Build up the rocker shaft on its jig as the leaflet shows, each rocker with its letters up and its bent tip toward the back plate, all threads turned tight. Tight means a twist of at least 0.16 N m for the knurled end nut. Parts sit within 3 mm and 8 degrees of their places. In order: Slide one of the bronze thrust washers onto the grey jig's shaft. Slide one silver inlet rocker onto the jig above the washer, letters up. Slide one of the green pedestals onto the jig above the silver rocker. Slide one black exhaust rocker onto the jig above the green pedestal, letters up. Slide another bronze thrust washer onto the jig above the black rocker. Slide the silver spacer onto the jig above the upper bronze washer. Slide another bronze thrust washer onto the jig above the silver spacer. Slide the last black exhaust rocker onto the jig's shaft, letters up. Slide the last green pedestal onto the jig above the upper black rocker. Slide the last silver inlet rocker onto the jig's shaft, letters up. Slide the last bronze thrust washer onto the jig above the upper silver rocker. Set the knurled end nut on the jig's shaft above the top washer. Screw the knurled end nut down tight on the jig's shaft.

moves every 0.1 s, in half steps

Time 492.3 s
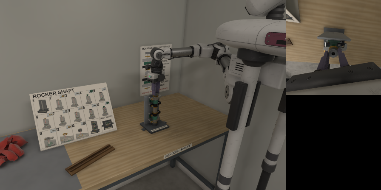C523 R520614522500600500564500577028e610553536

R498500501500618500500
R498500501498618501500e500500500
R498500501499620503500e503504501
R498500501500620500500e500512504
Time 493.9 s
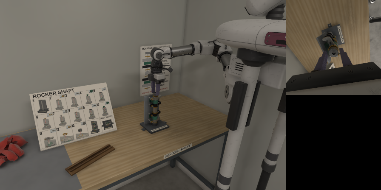C523 R520614522499600500546500411039e610547534

R502500499500450500500e499522509
R500500500500406500500
R498500501502386499500
R500500500502382499500
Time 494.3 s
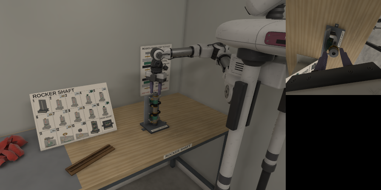C523 R520614522500600500591500460039e610553536

R500500500502380499500e498538511
R500500500500380500500
R500500500500380500500
R500500500502380499500
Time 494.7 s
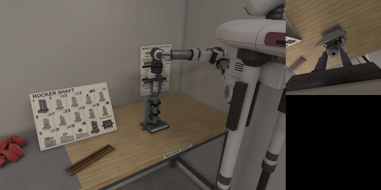C523 R520614522500600500593500536039e609560538

R500500500503382501500
R500500500500382500500
R502502499500380500500
R500500500500380500500
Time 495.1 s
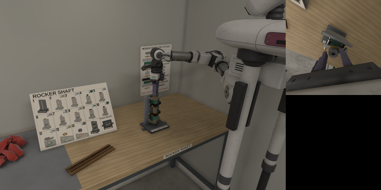C523 R520614522500600500531500595039e608566540

R500500500502382499500e496532506
R500500500502382499500
R500500500500380500500e502494499
R500500500500380500500
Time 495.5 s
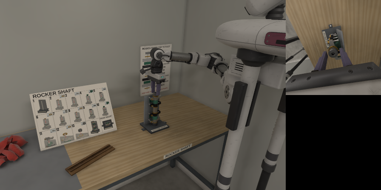C523 R520614522500600500437500578039e608569540

R500500500501380502500
R500502500500380500500
R500500500502382499500e501484497
R500500500502382499500
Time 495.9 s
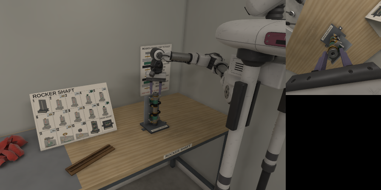C523 R520614522500600500400500500039e608570540

R502498499500380500500
R500500500500380500500e499516503
R498502501500380500500e501482497
R500500500502380499500
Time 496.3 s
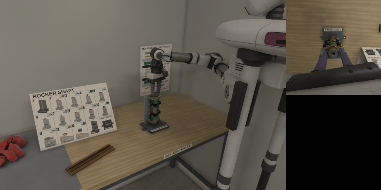C523 R520614522500600500437500422039e608569540

R500498500503382501500
R500500500500390500479
R500502500500430500500
R500500500500474500500
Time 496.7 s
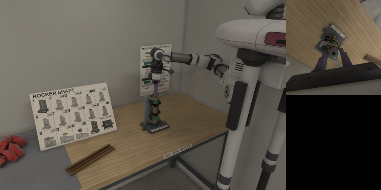C523 R520614522500600500494500400039e607572540

hold
hold
hold
R500500500500508500500
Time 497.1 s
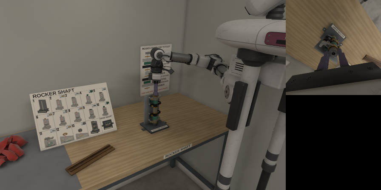C523 R520614522500600500496500400028e607572540

R500500500500550500500
R500500500500594500500
R500500500500614500500
R500500500498618501500
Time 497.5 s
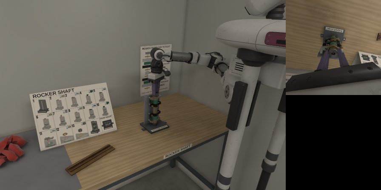C523 R520614522500600500434500425028e608568540

R500500500498620501500
R500500500498620501500
R500500500498620501500
R498500501498620501500
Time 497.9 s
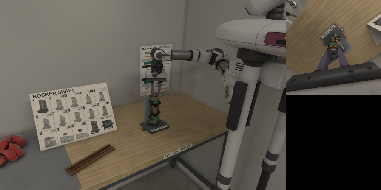C523 R520614522500600500400500504028e609563539

R498500501498618501500
R498500501498618501500
R498500501500620500500
R498500501500620500500
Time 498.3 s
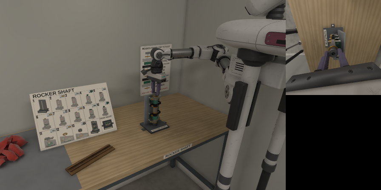C523 R520614522500600500440500580028e609556537

R498500501500620500500e502478493
R498500501500620500500e499496498
R498500501500620500500
R498500501498618501500e501504502
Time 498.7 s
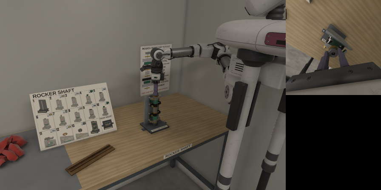C523 R520614522500600500525500597028e610552536

R498500501498618501500e501504502
R498500501498620501500e500498500
R498500501500620500500e501504502
R498500501500620500500
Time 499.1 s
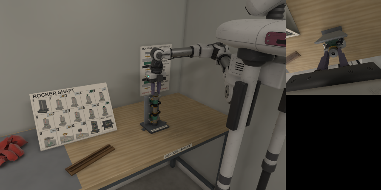C523 R520614522500600500591500542028e609553536

R498500501498620501500e501508502
R498500501500620500500e501506502
R498500501500618500500e501504502
R498500501501618502500e503502501
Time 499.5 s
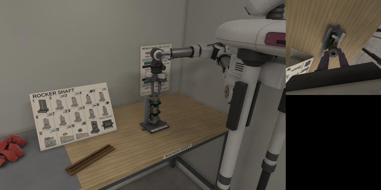C523 R520614522500600500590500457028e609553536

R498500501500620500500
R498500501498612501500
R498500501501570502500e502484495
R498500501500526500500
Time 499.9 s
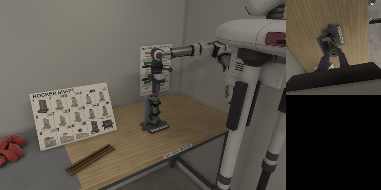C523 R520614522500600500546500411028e610550535

hold
hold
R498500501500500500511
hold
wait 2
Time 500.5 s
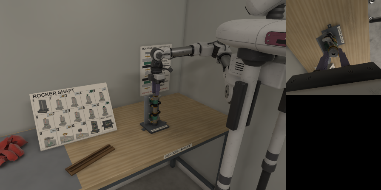C523 R520614522500600500545500411038e609550535

hold
hold
R502500499500492500500
R500500500500454500500
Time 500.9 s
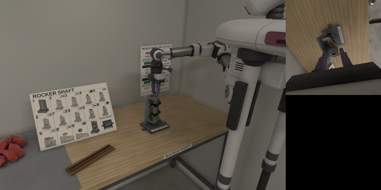C523 R520614522500600500551500414039e609550535

R500500500500412500500
R500500500500392500500
R500500500501390502500
R499500498501390502500
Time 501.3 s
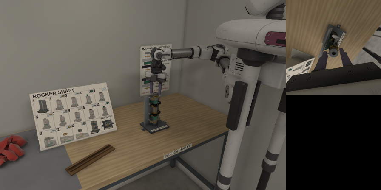C523 R520614522500600500594500465039e610556537

R500502500502388499500
R500502500502388499500e495534508
R500500500502390499500
R500500500500390500500
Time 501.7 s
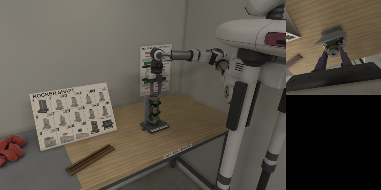C523 R520615522500600500589500545039e609562539

R500500500500388500500
R500500500500388500500
R500500500503390501500
R500500500503390501500
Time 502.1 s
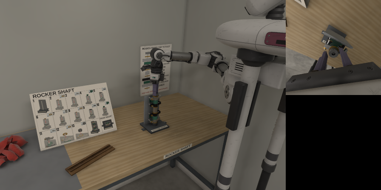C523 R520615522500600500517500599039e608567540

R502500499500390500500e495528504
R501500502500388500500e494518502
R500502500500388500500e499490498
R500500500502390499500
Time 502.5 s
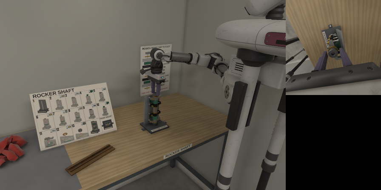C523 R520615522500600500439500579039e608570540

R500498500502390499500
R500500500500388500500
R500502500500388500500e504490499
R500500500500390500500
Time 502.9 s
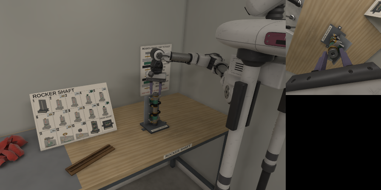C523 R520615522500600500400500509039e608570540

R500498500500390500500
R500500500500388500500
R500502500503388501500e504490499
R500500500503390501500e503478497
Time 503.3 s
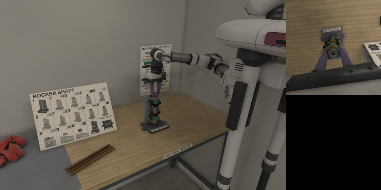C523 R520615522500600500426500432039e608570540

R502498499502390499500
R500500500500390500500
R498502501500396500479
R500500500500434500500
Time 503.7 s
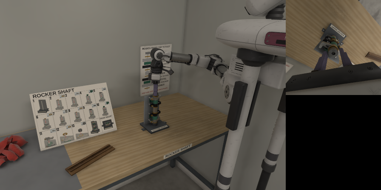C523 R520615522500600500487500401039e608572540

R500500500500476500500
R500500500
hold
hold
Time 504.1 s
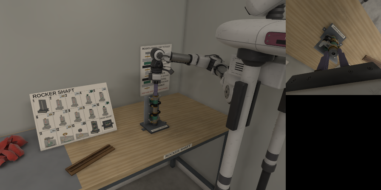C523 R520615522500600500498500400028e607572541

R500500500500508500500
R500500500500550500500
R500500500500594500500
R500500500500614500500
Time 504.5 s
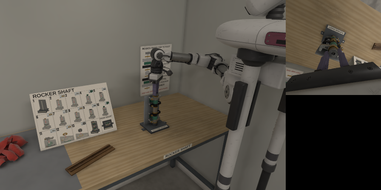C523 R520615522500600500453500412028e608570540

R500500500499618498500
R500500500497620499500
R500500500498620501500
R500500500500620500500
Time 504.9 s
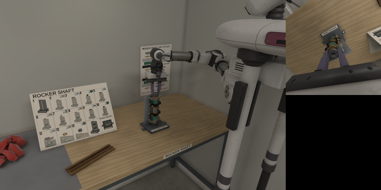C523 R520615522500600500402500481028e608565539

R499500498500620500500
R499500498498620501500
R497500499498618501500
R497500499500618500500
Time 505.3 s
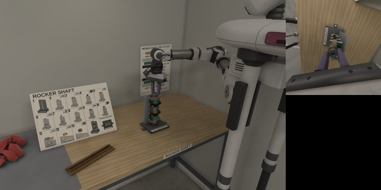C523 R520615522500600500423500564028e609559538

R497500499500620500500
R497500499500620500500
R497500499498620501500e502486495
R497500499498620501500e502500499
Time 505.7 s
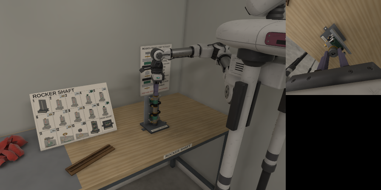C523 R521615522500600500490500600028e610553536

R498500501498618501500e500500500
R498500501498618501500e499508503
R498500501498620501500
R498500501498620501500e501504502
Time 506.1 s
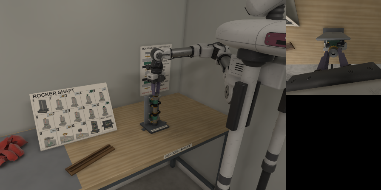C523 R520615522500600500578500562028e610552536

R498500501500620500500e499506503
R498500501500620500500e501504502
R498500501500620500500e501506502
R498500501500620500500
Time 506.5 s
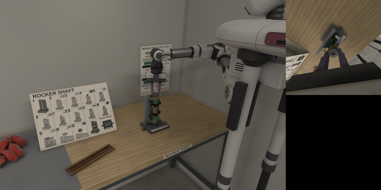C523 R520615522500600500599500489028e609554536

R498500501498618501500e502484495
R498500501498618501500e503500501
R498500501500612500500e502498499
R498500501500572500500
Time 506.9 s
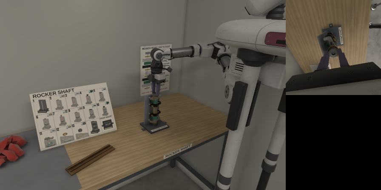C523 R520615522500600500551500414028e610552536

hold
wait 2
R498500501500500500511
hold
hold
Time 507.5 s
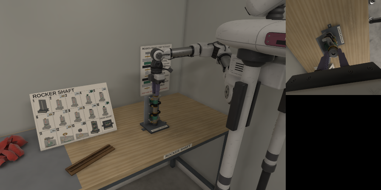C523 R520615522500600500546500411028e609551535

hold
R500500500
hold
R502500499500472500500
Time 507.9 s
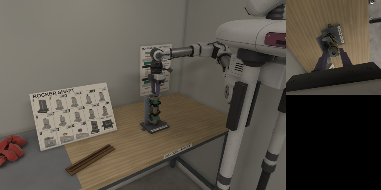C523 R520615522500600500546500411039e609551535

R502500499500426500500
R500500500500392500500
R500500500503382501500
R500500500503382501500e498538511
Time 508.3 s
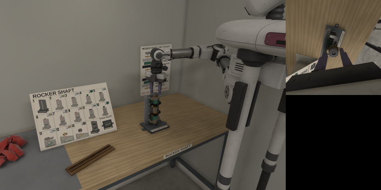C523 R520615522500600500592500461039e610556537

R500500500502382499500
R500500500500380500500
R500500500500380500500
R500500500502380499500
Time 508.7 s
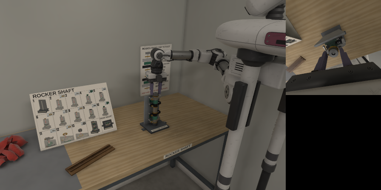C523 R520615522500600500588501547039e609563539

R500500500502380499500
R500502500500380500500
R500500500500382500500
R500500500500382500500e493530505
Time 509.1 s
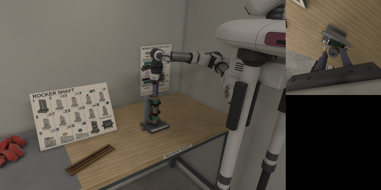C523 R520615522500600500519500598039e608568540

R500500500503380501500
R500502500501380502500e504492499
R501500502502380499500
R501498502502382499500
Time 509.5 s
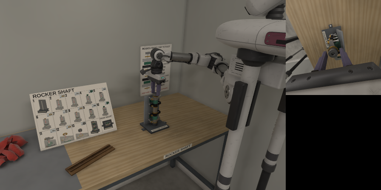C523 R520615522500600500436500577039e608569540

R499500498500382500500
R500502500500380500500e504490499
R500500500502380499500
R500498500502380499500
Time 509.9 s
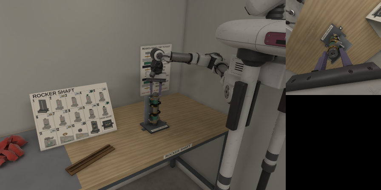C523 R520615522500600500400500499039e608570540

R500500500500380500500e501512502
R500502500500382500500e506484498
R500500500500382500500
R500498500502380499500
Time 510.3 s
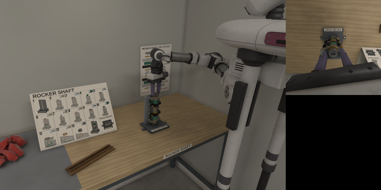C523 R520615522500600500438500422039e608569540

R500500500502380499500
R500502500500408500479
R500500500500454500500
hold
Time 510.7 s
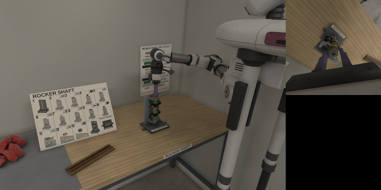C523 R520615522500600500497500400031e607573541

hold
hold
hold
R500500500500528500500
R500500500500574500500
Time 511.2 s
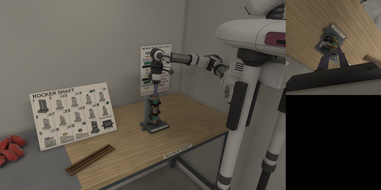C523 R520615522500600500490500400028e607572541

R500500500500606500500
R500500500500618500500
R500500500498620501500
R500500500498620501500
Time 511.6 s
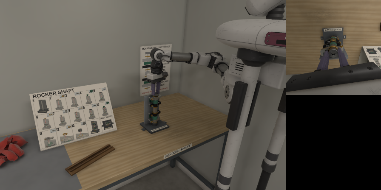C523 R520615522500600500420500440028e608567540

R500500500498620501500
R500500500498620501500
R498500501498618501500
R498500501498618501500
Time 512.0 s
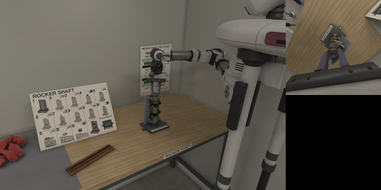C523 R520615522500600500403500525028e609562539

R498500501500620500500
R498500501500620500500
R498500501500620500500
R498500501500620500500
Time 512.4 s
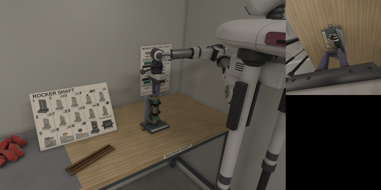C523 R520615522500600500458500591028e610555537

R498500501500620500500e501490497
R498500501498618501500e500500500
R498500501498618501500e503504501
R498500501498620501500e501506502
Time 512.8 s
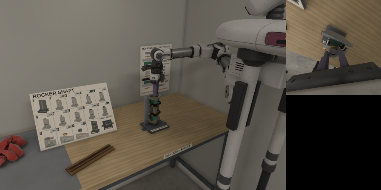C523 R520615522500600500544500590028e610553536

R498500501498620501500
R498500501498620501500e501506502
R498500501500620500500e501506502
R498500501500620500500e500500500
